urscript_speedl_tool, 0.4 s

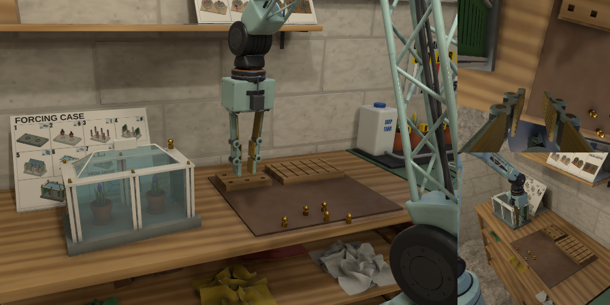R 47 378 1016, -2 100 0, 90 2 44, 32. Camera 550, 0 32 95, 100 -1 0

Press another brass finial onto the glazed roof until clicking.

speedl(in_tool([-0.152, 0.138, 0.105, 0.00, 0.00, 0.00]), a=5)
rq_move(209)
